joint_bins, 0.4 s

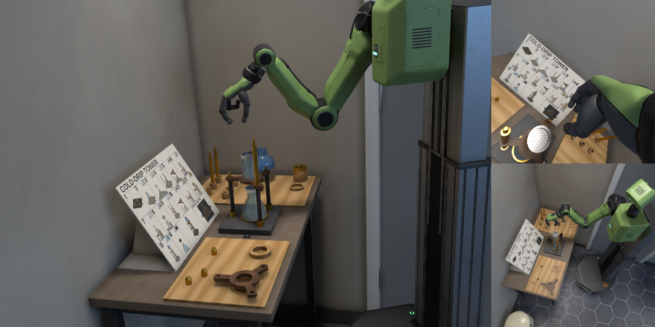R joints 25 9 120 -110 14, 528 -213 355, -1 1 -100, 97 -25 -1, 30, tips 15 24 124, 24 70 125, 7 69 126, -10 40 66. Torso joints 815. Base. Camera 719 1469 780, -12 -94 -32, -99 15 -8

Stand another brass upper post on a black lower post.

125 128 127 132 128 80 128 128 128 128 128 128 128 128 128 128 128 128 98 128 128 128
